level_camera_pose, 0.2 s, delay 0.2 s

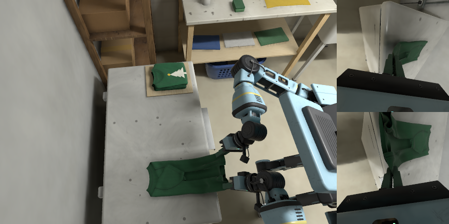R 201 989 318, -50 85 -16, -84 -52 -15, 5. L 216 986 181, -54 84 8, -84 -54 -1, 5. Base. Camera 1940, -2 88 48, 100 3 0
R550747329450585484416448485005 L554747295446584508416446499005 B500500500

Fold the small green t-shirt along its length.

R550740329464592485409461485003 L553739295460591509408460498003
